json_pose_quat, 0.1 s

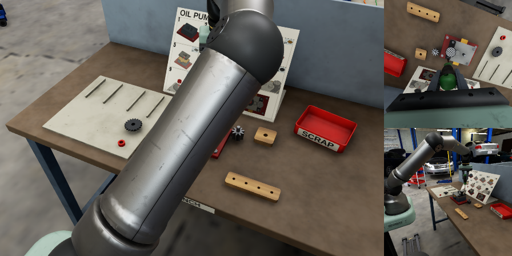R 634 28 246, 0 0 -100, -38 92 0, 33. Camera -47 -217 741, 64 31 -70, 43 -90 -1
{"arm": {"position": [0.634, 0.028, 0.246], "rotation": [0.001, -0.195, 0.981, -0.001], "gripper": 0.033}}

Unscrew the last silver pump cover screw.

{"arm": {"position": [0.635, 0.026, 0.244], "rotation": [0.001, -0.431, 0.903, 0.000], "gripper": 0.000}}
